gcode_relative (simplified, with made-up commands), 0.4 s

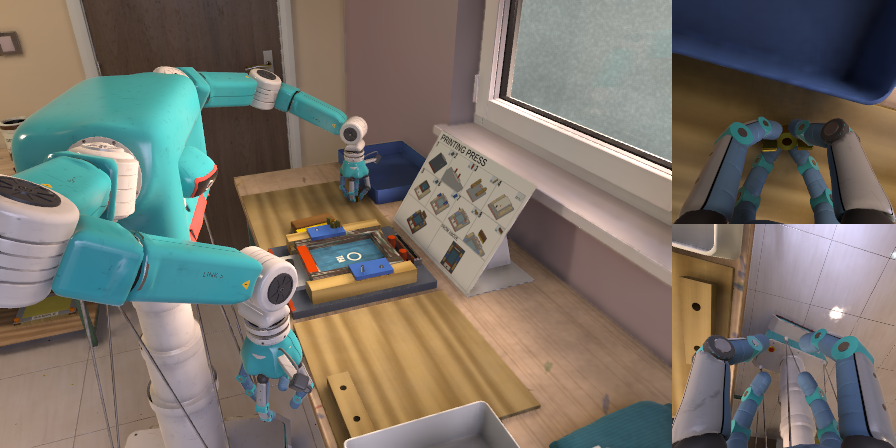R 272 -441 122, 0 0 -100, -94 34 0, 40, tips 0 -27 123, 27 0 123, 0 27 123, -27 0 123. L 507 426 23, -1 2 -100, 95 -32 -1, 13, tips 0 15 123, 12 0 123, 0 -12 123, -15 0 123. Base. Camera 321 -985 703, 8 87 -48, 99 -11 -3

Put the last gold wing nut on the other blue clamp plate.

T1 G91 G1 X0.0 Y0.0 Z0.0 A0.0 B0.0 C0.0 S40.5
T2 G91 G1 X-1.1 Y-14.4 Z39.5 A0.0 B0.0 C1.5 S0.0
